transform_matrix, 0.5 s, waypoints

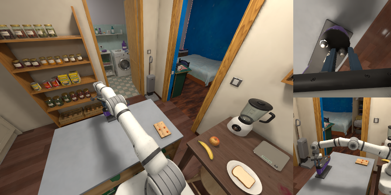R 799 151 152, 0 0 -100, 81 58 0, 25. Base. Camera 2 111 791, 71 -36 -61, -45 -89 0
matrix: -0.580 0.814 -0.004 0.799 0.814 0.580 0.000 0.151 0.002 -0.003 -1.000 0.152; gripper: 0.025
base: 0.000 0.000 0.000

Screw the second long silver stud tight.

matrix: -0.803 0.596 -0.004 0.799 0.596 0.803 -0.002 0.150 0.002 -0.004 -1.000 0.153; gripper: 0.000
